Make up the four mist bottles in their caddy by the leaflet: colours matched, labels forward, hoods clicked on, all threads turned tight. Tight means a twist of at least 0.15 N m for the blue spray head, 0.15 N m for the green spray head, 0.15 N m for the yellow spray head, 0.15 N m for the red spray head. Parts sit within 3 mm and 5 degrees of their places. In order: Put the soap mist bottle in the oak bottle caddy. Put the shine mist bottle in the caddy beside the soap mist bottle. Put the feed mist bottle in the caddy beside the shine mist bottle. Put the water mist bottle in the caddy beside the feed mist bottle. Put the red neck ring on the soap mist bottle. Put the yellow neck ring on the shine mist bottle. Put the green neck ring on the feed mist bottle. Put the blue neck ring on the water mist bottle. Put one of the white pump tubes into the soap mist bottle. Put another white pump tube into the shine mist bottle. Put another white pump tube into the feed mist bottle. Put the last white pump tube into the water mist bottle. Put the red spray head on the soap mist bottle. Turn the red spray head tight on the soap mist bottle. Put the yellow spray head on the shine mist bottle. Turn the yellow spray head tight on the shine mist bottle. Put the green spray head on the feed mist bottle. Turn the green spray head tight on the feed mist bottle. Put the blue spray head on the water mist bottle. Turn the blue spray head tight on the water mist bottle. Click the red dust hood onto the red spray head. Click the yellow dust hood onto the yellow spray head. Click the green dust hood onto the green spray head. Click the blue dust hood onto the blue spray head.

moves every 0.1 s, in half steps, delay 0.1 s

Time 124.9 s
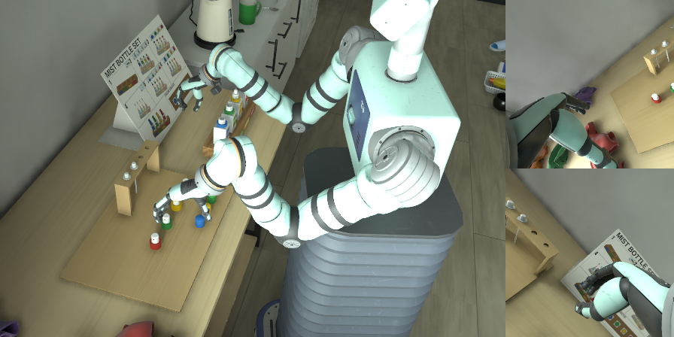C541 R466731575498600501403498523021t512523605i521556605m505556605e548728574 L480704444500600500600500502080t513510603i518411604m503411605e539720457

R426502397497484500500e438466479
R424504395499484502500e438462469
R426508394499484502500e435452482
R431514400497484500500e438450485
R438520414497486500500e447454471
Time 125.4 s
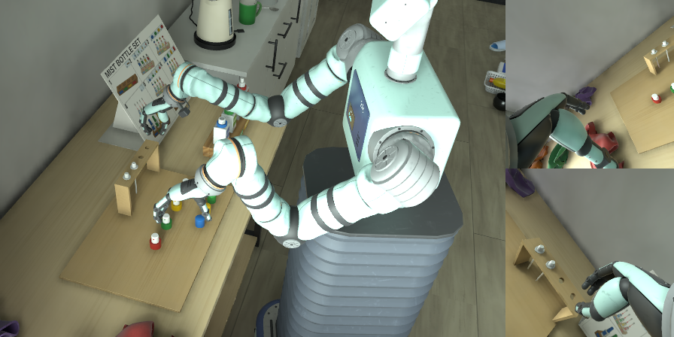C541 R445733545500600501400500509021t512523605i521556605m506556605e530717568 L480704444500600500600500502080t513510603i518411604m503411605e539720456

R454526439499490502500e464468475
R476526466499494502500e479480494
R493516487e492490504
hold
R502498501
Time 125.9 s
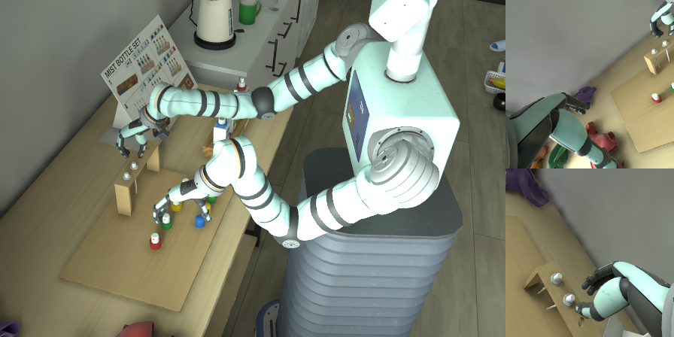C541 R436739533500600501400500502021t512523605i521556605m505556605e525712565 L480704444500600500600500502080t513510603i518411604m503411605e539720457

hold
hold
hold
hold
hold
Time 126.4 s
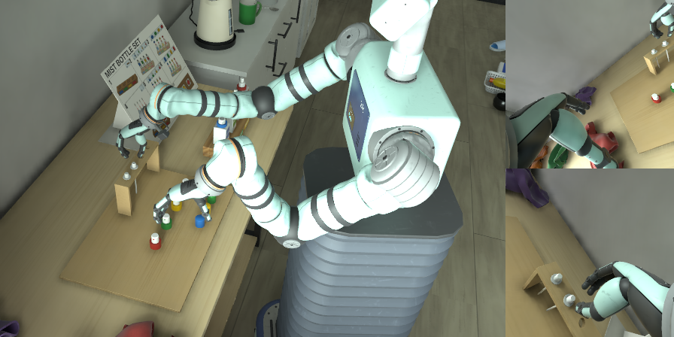C541 R436739533500600500400500502021t512523605i521556605m505556605e525712565 L480704444500600500600500502080t513510603i518411604m503411605e539720457

R503498502
hold
hold
hold
R503510492
R503524487
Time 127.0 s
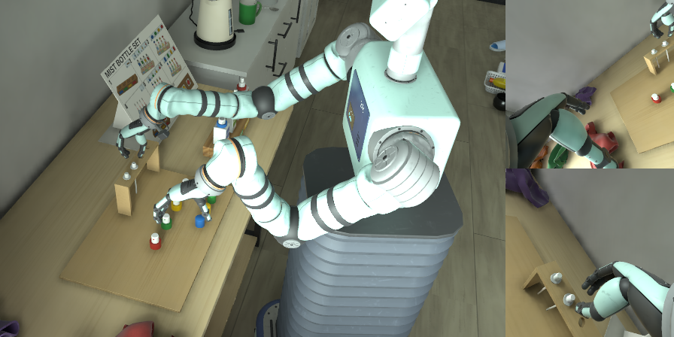C541 R436740533500600500400500502021t512523605i521556605m505556605e525712564 L480704444500600500600500502080t513510603i518411604m503411605e539720457

R501528488
R502524494
R503512500
hold
hold
